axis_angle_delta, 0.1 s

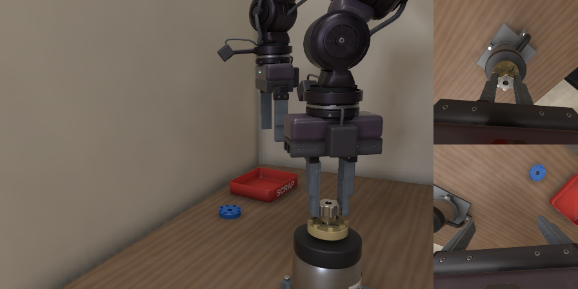R 401 -380 223, 0 0 -100, 0 -100 0, 110. L 379 -143 164, 0 0 -100, -100 4 0, 28. Base. Camera 552 300 358, -6 -97 -23, -100 7 -3

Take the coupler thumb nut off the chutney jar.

right position: 0.0 0.0 0.0
left position: 0.0 0.0 0.2; rotation: -0.01 0.01 1.00 28.5; gripper: 0.1
base: 0.0 0.0 0.0
